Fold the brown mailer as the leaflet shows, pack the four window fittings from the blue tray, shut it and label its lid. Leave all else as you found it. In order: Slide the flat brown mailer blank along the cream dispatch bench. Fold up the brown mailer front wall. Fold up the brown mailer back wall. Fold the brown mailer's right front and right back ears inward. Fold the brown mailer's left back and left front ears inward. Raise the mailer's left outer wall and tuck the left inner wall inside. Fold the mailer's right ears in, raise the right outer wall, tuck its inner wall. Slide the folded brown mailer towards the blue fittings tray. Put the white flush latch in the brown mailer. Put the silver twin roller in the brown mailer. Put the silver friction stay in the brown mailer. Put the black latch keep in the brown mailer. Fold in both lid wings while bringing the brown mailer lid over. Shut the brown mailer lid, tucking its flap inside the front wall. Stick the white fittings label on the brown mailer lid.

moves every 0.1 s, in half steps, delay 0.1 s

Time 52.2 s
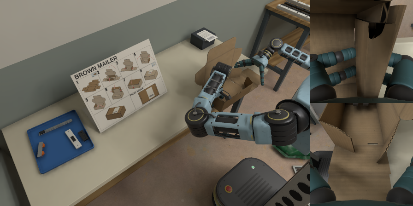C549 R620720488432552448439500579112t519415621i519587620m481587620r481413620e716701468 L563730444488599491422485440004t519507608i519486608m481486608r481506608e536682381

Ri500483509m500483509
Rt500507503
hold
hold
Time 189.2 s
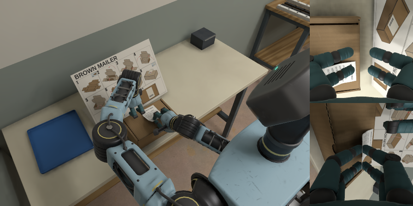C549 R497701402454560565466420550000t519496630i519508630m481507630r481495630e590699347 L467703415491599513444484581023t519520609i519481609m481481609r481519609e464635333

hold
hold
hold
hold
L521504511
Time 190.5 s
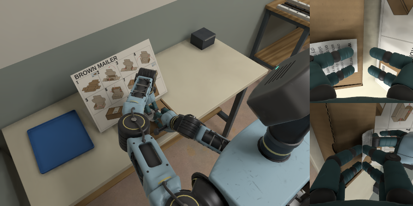C549 R498701402454560565466420550000t519496630i519507630m481507630r481495630e590699348 L482711425491599512444485581023t519520609i519481609m481481609r481519609e480642343

hold
R501498499
Li500497504m500497504
hold
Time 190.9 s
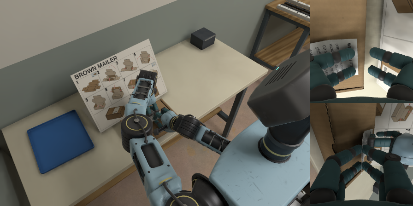C549 R498702402454560565466420549000t519496630i519507630m481507630r481495630e590699348 L482712425492599513444485581021t519520609i519483606m481483606r481519609e481643343

Li500495505m500496505
Rt500504498i500492496m500492496r500507497 Li500495506m500495506
Rt499500500i500501500m500499500r500499500 Li500494506m500494506
R503498497t500498500i500502500m500502500r500498500 Li500494506m500494506
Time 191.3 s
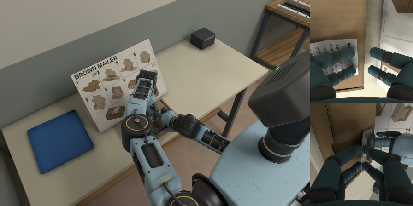C549 R498701402454560565466420549000t519496630i519508630m481507630r481495630e590699348 L482712425492599513444485581021t519520609i519483607m481483607r481519609e481642343

Rt500496500i500504500m500504500r500496500 Li500493506
Rt500488500i500511500m500511500r500489500 Li500493506m500493506
Rt500477499i500518500m500519500r500477499 Li500492507
R504496493t500476499i500515501m500515501r500476499 L500512497m500492507
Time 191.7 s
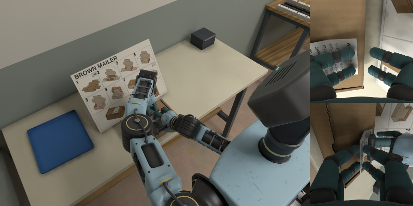C549 R498701402454560565466420550010t519487631i519514631m481513631r481488631e590699348 L482712425492599513444485581021t519520609i519482607m481482607r481519609e481642343

R509490486t500480498m500510500r500479498 Li500492507
R526484475493500496500t500488498r500486498 Li500492507m500492507
R548480469485500490500t500495499i500498500m500498500r500495499e513502493
R574482482481498485500t500507500i500491498m500490498r500509499e521504499
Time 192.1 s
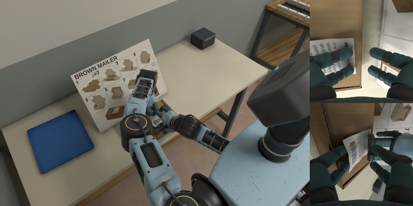C549 R499700401455561565465421550044t518466630i519526631m481526631r481468630e591699347 L482711424492599512444485581025t519520609i519479609m481478609r481519609e480642343

R594484513482500487500t500514500i500484496m500484496r500518498e537508507
R603490548485500490500t500516499i500483495m500483495r500522497e545508516 Lm500495505
R607494567486500491500i500488496m500489496r500515497
R603494568489500491500t500506499i500494499m500494499r500507499
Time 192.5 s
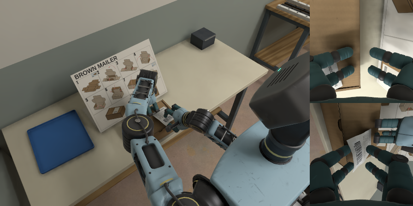C549 R514698403458570558460428557016t518479629i519511628m481511627r481484628e598700348 L482711424492599512444485581024t519520609i519480609m481480610r481519609e481642343

R593494561492500491500t500502500i500499501m500499501r500500501 Li500495505m500495505
R569496547t500500501i500503502m500502502r500496502
R540498528i500503502m500503502r500496502
Rt500499501i500504502m500503502r500496502
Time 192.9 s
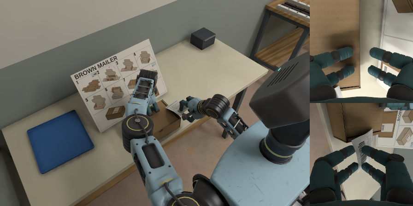C549 R529697412460574555457432560011t518482629i519509628m481509628r481486629e604701351 L482711424492599512444485581024t519520609i519480609m481480610r481519609e481642343

R504500504499502499500m500503502
Ri500503501 Lm500495504
Ri500502501m500502501
R494500500t500499501m500502501 L496514501
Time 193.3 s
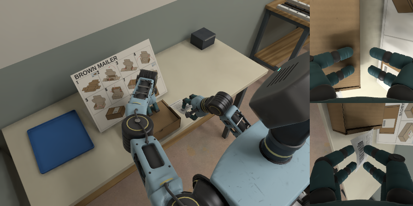C549 R530697413461574555458433561015t518481630i519512630m481511630r481483630e604701351 L482711424492599512444485581024t519520609i519480609m481480610r481519609e481642343

R478500488503500500500 L496504501
R458500473506500503500i500501501 L496492501
R436500458508500506500r500499500 L496480501i500496504
R422500450508500506500m500501500 L497470500m500497502
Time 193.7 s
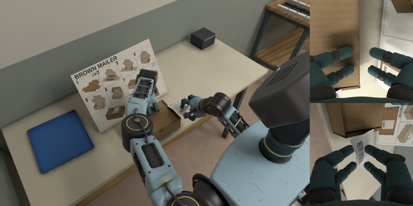C549 R526697411461573556458432560017t518480631i519514631m481513630r481483630e602701350 L482711425492599512444485581026t519520609i519478612m481478612r481519609e480642343

R417498447510498507500r500499501 L500466497i500499501m500501499
R415500451510498507500 L502470496i500503497m500504497e493480498
R414502455510498507500 L502482496i500504496m500504496
R416506463508500506500 Li500504496
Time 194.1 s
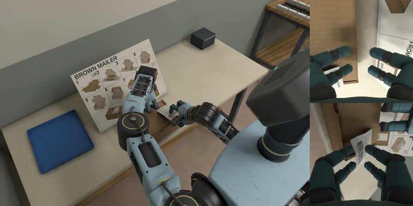C549 R512697403459569560460427556018t518480631i519514631m481514630r481482631e595700348 L482706425491599513444484581026t519520609i519477612m481478611r481519609e478639342

R427508478507500507500
R442508491505498506500e471494522
R465506500e485496525
Re494498522
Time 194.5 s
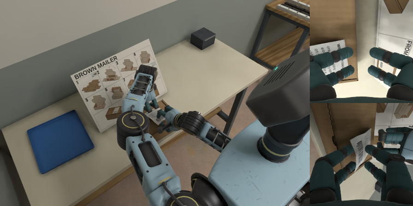C549 R500698400457565563463424553018t518480631i519514631m481514630r481482631e589699349 L481706425491599513444484581023t519520609i519480609m481480609r481519609e478638342

hold
hold
hold
hold
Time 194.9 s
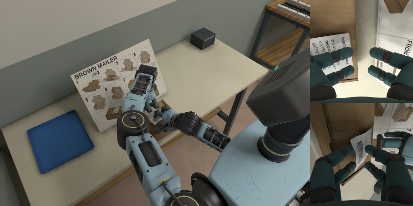C549 R499699400456565562463424553018t518480631i519514631m481514630r481482631e589699351 L482706425491599513444484581023t519520609i519480609m481480609r481519609e478638342

R504504499506500503500 L509508489500498500500
R506510497508500506500 L515516481
R507514496513500507500 L516526479
R506514495511500509500 L512532483
L507534490
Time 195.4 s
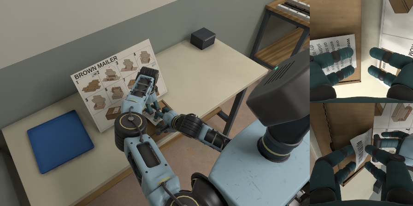C549 R499700400454560565465420549018t518480631i519514631m481514630r481482631e593700350 L483708423491599513443484581023t519520609i519480609m481480609r481519609e476639341

L503530494
L503520497
R501500499
R501500499 Lm500499502
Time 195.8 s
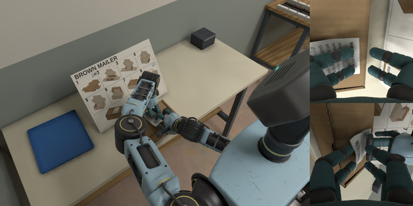C549 R500701399453558567467418547018t518480631i519514631m481514630r481482631e595700350 L484712422491599513443485581021t519520609i519482607m481482607r481519609e477641341

Li500498503m500498503
Li500497504
Lm500497504
R500498500 Li500496505m500497505
R500496503 Lm500496505
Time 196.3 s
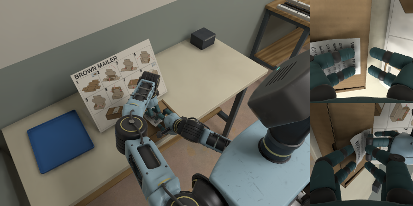C549 R500701399453558567467418547018t518480631i519514631m481514630r481482631e595700350 L484712422491599513443485581021t519520609i519482607m481482607r481519609e477641341

R500494503t500498500i500502500m500502500r500498500 Li500495505m500496505
R498492504t500495500i500505500m500505500r500495500
R498494504t500490500i500513500m500513500r500489500 Li500494505m500495505
R498494504t500489500i500512500r500489500
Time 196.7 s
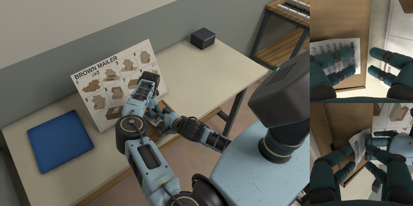C549 R499700400453558567467418547027t518475631i519519631m481518631r481478632e594700351 L484712422492599513443485581021t519520609i519482608m481482608r481519609e477641341

Rt500491499r500490499 Li500493506m500494506
Rm500505500
Rr500496499 Li500493506
Rt500506499i500490498m500491498r500510498
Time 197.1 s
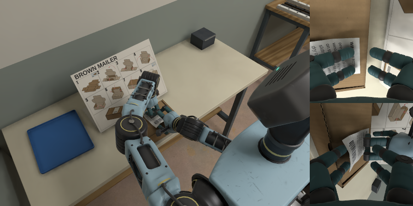C549 R499700400453558567467418547044t518467630i519527631m481527631r481469631e593700351 L484712422492599513443485581022t519520609i519482608m481481608r481519609e477641341

Rt500518497i500473491m500474492r500528492 Li500493505m500494505
Rt500529491i500461480m500461481r500543481
Rt500499502i500509502m500508502r500495502 Li500492505m500493505
Rt500490503m500521506
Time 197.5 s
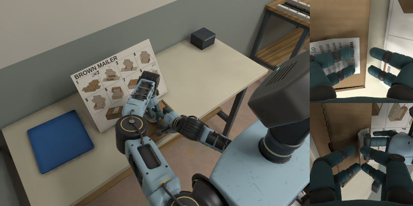C549 R499700400453558567467418547000t518487626i519501622m481504624r481494624e594700351 L484712422492599513443485581022t519520609i519482609m481481609r481519609e477641341

Rt500485505 Li500492506
Ri500514503 Li500491506m500493506
hold
R497500500r500498500
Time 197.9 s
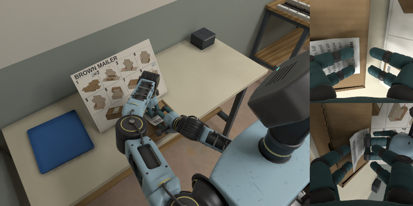C549 R499700400453558567467418547038t518472631i519527631m481527631r481473631e594700351 L484712422492599512443485581022t519520609i519481609m481481609r481519609e477641341

Lm500492506
hold
R500500500 Li500491506
hold
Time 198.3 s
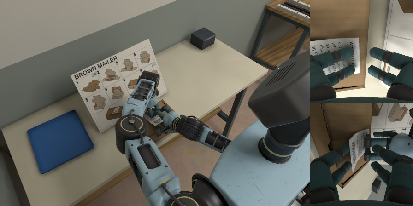C549 R499700400453558567467418547039t518472631i519527631m481527631r481472631e593700351 L484711422492599512443485581022t519520609i519481609m481481609r481519609e477641341

Li500490506
hold
R504500496 Lm500492505
R507500493
R509498489
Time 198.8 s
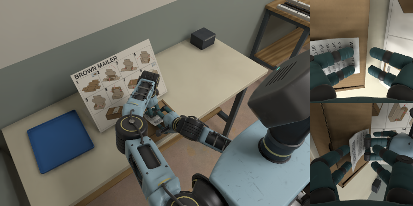C549 R500700399453558567467418547039t518472631i519527631m481527631r481472631e594700351 L484711422492599512443485581023t519520609i519481609m481481609r481519609e477641341

R509498489 Lm500492505
hold
hold
R501500499 Li500489505
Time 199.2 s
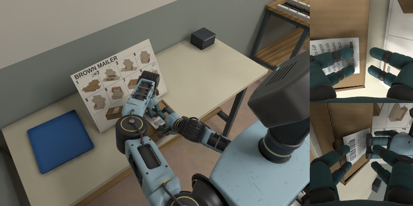C549 R501699398453558567467418547039t518472631i519527631m481527631r481472631e595700350 L484711422492599512443485581023t519520609i519481609m481481609r481519609e477641341

hold
hold
R523494495493498496500 Li500490506m500492505
R547488494486498491500
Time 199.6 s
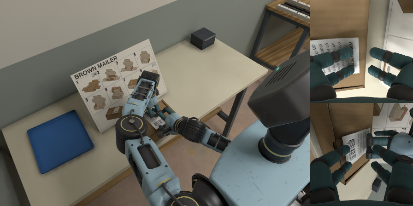C549 R502699398453559565466420548039t518472631i519527631m481527631r481472631e595700350 L484711422492599512443485581024t519520609i519480609m481480609r481519609e477641341

R576486514483500488500
R595490540485500487500
R606492560486502488500
R608494571488502490500
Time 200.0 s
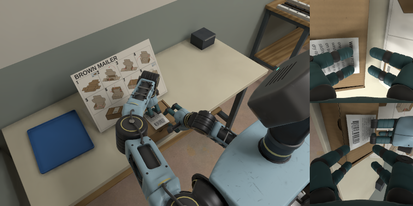C549 R517697404457568560461426555039t518472631i519527631m481527631r481472631e601700350 L484711422492599512443485581024t519520609i519480609m481480609r481519609e477641341

R598494567490502493500
R582496558492500494500
R554496537
Li500491506
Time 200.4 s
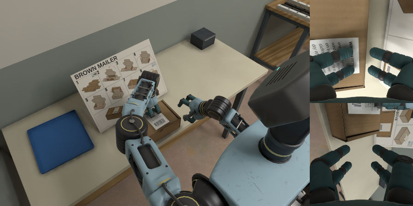C549 R529697412459571556459430558039t518472631i519527631m481528631r481472631e608700352 L484711422492599512443485581024t519520609i519480609m481480609r481519609e477641341

hold
hold
hold
L506500492
L512488483
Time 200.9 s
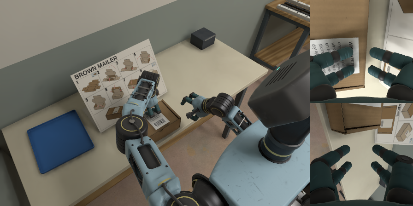C549 R530697413459572556458430559039t518472631i519527631m481528631r481472631e608700352 L484711422492599512443485581024t519520609i519480609m481480609r481519609e477641341

L524488467
L533496453i500494504m500495503
L528512457i500497501m500499500
L518524472i500499500m500504497e488502490
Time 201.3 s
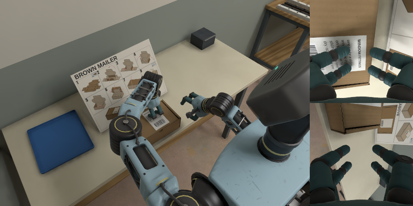C549 R530697413459572556458430559039t518472631i519527631m481528631r481472631e609700352 L488710417491599513443484581029t519520609i519474614m481474614r481519609e471639338

L507526487i500501499m500505496
L504522493m500504498
L509516486i500498502m500502499
L516514474
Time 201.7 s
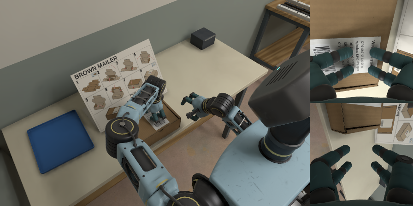C549 R530697413459572556458430559039t518472631i519527631m481528631r481472631e609700352 L490712414491599513443485581022t519520609i519482608m481481608r481519609e470639337

L524512464
L528510457i500493506m500498503
L531508454i500491507m500496504
L528504457i500490507
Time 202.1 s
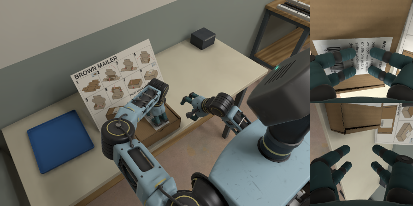C549 R530697413459572556458430559039t518472631i519527631m481528631r481472631e609700352 L493713410491599513443484581019t519520609i519484606m481484606r481519609e467638335

L519488468i500489507m500495505
R500500500 L504470477i500489507m500494505
L473460471i500490506
L439456453i500497501m500499499e448468453
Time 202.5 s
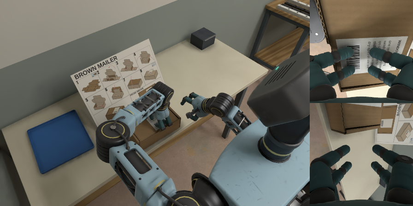C549 R530697413459572556458431559039t518472631i519527631m481528631r481472631e609700352 L495710405491599513443484581028t519520609i519476612m481479611r481519609e463636332

Re500500508 L414460438i500504497m500501498
L402466428i500506496m500502498
L398468426
L396472425i500503498
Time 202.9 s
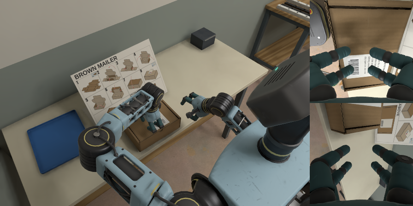C549 R530697413459572556458430559039t518472631i519527631m481528631r481472631e609700353 L482704395491599513443484581026t519520609i519478611m481480610r481519609e452631319

L398472426i500502499
L397472429
L406472435
L421476442
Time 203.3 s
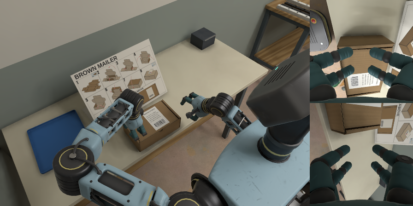C549 R530697413459572556458430559039t518472631i519527631m481528631r481472631e609700353 L465699383491599513443484581024t519520609i519480609m481480609r481519609e444629303

L450484462
hold
hold
hold
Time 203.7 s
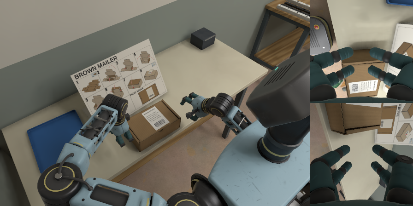C549 R530697413459572556458430559039t518472631i519527631m481528631r481472631e609700353 L456697377492599513443484581023t519520609i519480609m481480609r481519609e443629297

hold
hold
R512490510t500488500i500512500m500512500r500488500 L500484494t500509504i500491503m500492503r500509504
R526482522t500476500i500524500m500524500r500476500 L502468490t500520515i500478518m500478518r500523518e499482490
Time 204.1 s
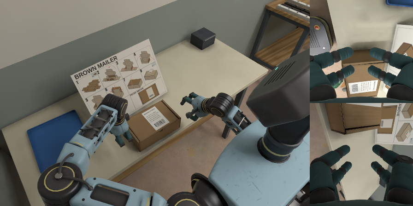C549 R530697413459572556458430559042t518470631i519529631m481529631r481471631e609700353 L456697377491599513443485581026t519521610i519479610m481479610r481520610e443629297

R539472535t500475500i500526500m500525500r500475500 L503454489t500531521i500466521m500466521r500534521
R544468541 L505448487i500472517r500528517
R543466542 L505446490
R538470538m500504500 L503450489t500506502
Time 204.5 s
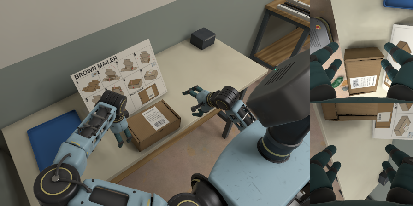C549 R537692419459572556458430559091t518446631i519553631m481552631r481447631e610700357 L456689376491599513443484581088t519551630i519447630m481447630r481552630e442625295

R527480526m500502500 L503466492t500503501
hold
R507494504
hold
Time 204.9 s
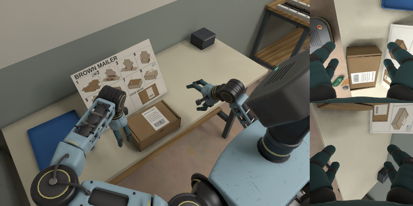C549 R540689423459572556458430559093t518446631i519554631m481554631r481446631e610700359 L457685375491599513443484581093t519554631i519445631m481445631r481554631e442624294

hold
hold
hold
R503500497
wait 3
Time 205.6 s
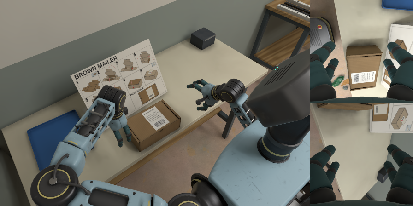C549 R540689423459572556458430559093t518446631i519554631m481554631r481446631e610700359 L457685375491599513443485581093t519554631i519445631m481445631r481554631e442624294

hold
hold
hold
hold
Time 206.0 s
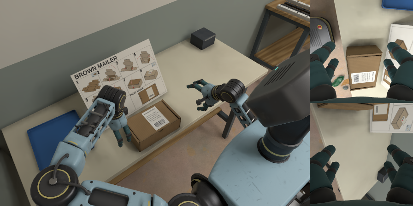C549 R540689423459572556458430559093t518446631i519554631m481554631r481446631e610700359 L457685375491599513443485581093t519554631i519445631m481445631r481554631e442624294

hold
hold
hold
hold
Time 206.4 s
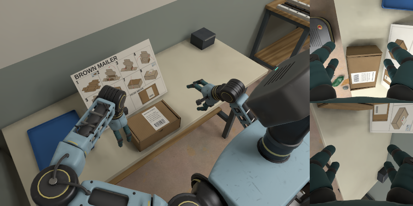C549 R540689423459572556458430559093t518446631i519554631m481554631r481446631e610700359 L457685375491599513443485581093t519554631i519445631m481445631r481554631e442624294

done
